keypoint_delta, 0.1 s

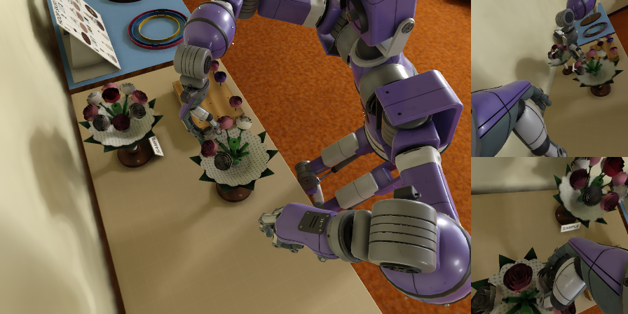R -70 736 579, 55 80 -25, -74 60 30, 45, tips 15 15 124, 24 75 125, 7 75 126, -10 43 55. L 105 561 208, 0 100 0, 86 0 -51, 80, tips 15 1 124, 24 -94 125, 6 -94 125, -10 -40 66. Base. Camera 984, 0 83 56, 100 0 0

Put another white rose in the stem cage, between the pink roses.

R500500500512490495488510505t500491500i500511500m500511499r500498505 L500500500496500502504500498t500500500i500501500m500500500r500500500 B500500500
